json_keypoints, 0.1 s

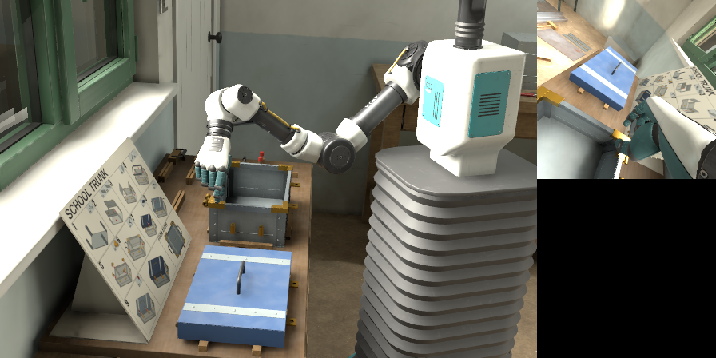R 588 -74 155, 1 2 -100, 39 92 3, 14, tips 16 27 124, 15 68 126, 7 43 69, -10 40 62, -22 40 57. Base. Camera 876 1268 765, -27 -88 -38, -96 28 4
{"arm": {"points": [586.5, -76.9, 274.5, 581.3, -89.6, 154.1, 594.5, -58.5, 155.0], "thumb": [15.7, 26.6, 124.4], "index": [15.0, 67.9, 125.5], "middle": [6.7, 42.9, 69.3], "ring": [-10.2, 40.5, 61.7], "little": [-21.6, 39.6, 57.3]}, "base": [0.0, 0.0, 0.000]}

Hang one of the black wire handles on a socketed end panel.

{"arm": {"points": [586.3, -77.2, 281.2, 581.2, -89.8, 160.8, 594.3, -58.9, 161.7], "thumb": [14.7, 26.8, 124.4], "index": [15.1, 67.6, 125.2], "middle": [6.6, 42.8, 70.4], "ring": [-10.2, 40.4, 63.3], "little": [-21.0, 39.1, 59.1]}}
